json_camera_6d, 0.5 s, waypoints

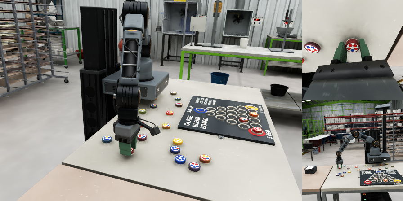R -78 164 798, -3 94 35, -31 33 -89, 36. Base. Camera 464, 4 -94 -35
{"arm": {"position": [-0.078, 0.164, 0.798], "rotation": [0.951, 0.139, -0.278, -0.308, 0.325, -0.894], "gripper": 0.036}, "base": [0.000, 0.000, 0.000]}

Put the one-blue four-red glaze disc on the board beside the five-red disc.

{"arm": {"position": [0.001, 0.119, 0.820], "rotation": [0.949, 0.139, -0.284, -0.314, 0.327, -0.891], "gripper": 0.026}, "base": [0.000, 0.000, 0.001]}
